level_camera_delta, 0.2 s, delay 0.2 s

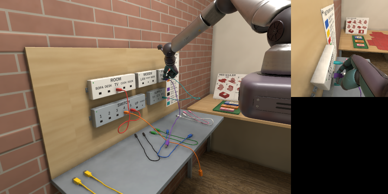R 125 149 1119, -42 83 37, 76 11 64, 0, tips 10 37 124, 16 59 126, 6 45 62, -10 44 55, -22 42 51. Base. Camera 1278, -1 24 97, 100 4 0

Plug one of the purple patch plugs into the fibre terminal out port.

R500501498500500500499t510532485i506467483m500500500r500499501l500500500 B500500500
